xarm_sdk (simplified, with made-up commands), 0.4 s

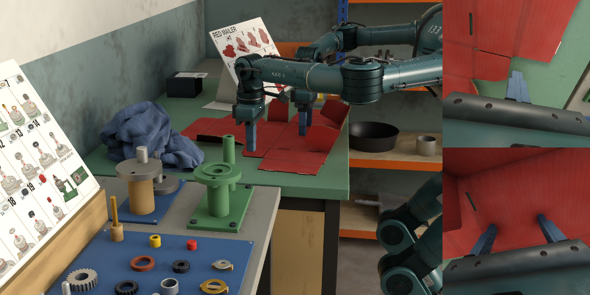R 449 12 15, 1 0 -100, 9 100 0, 80. L 564 267 37, 0 -1 -100, 8 100 -1, 0. Base. Camera 309 1572 523, 23 -91 -34, -97 -24 -3
right.set_servo_cartesian([448.6, 11.9, 14.8, 180.0, 0.3, 174.7])
right.set_gripper_position(620)
left.set_servo_cartesian([564.3, 266.6, 37.2, -179.6, -0.1, 175.2])
left.set_gripper_position(0)
base.move(0.0, 0.0, 0.0)

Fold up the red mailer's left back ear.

right.set_servo_cartesian([449.2, 11.1, 0.9, 179.9, 0.1, 174.7])
left.set_servo_cartesian([565.2, 267.1, 24.1, -179.6, -0.3, 175.2])
